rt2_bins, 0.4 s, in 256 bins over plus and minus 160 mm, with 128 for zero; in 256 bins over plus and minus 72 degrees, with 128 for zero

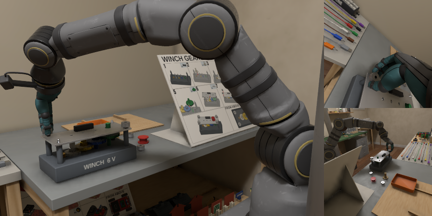R 517 268 102, -1 0 -100, 94 -34 -1, 19, tips 12 22 105, 20 54 105, 5 52 105. Base. Camera -160 508 290, 73 -65 -20, -67 -75 -1

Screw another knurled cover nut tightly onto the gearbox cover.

0 127 128 128 128 128 207 170 128 125 128 128 130 128 128 132 128 128 128 128
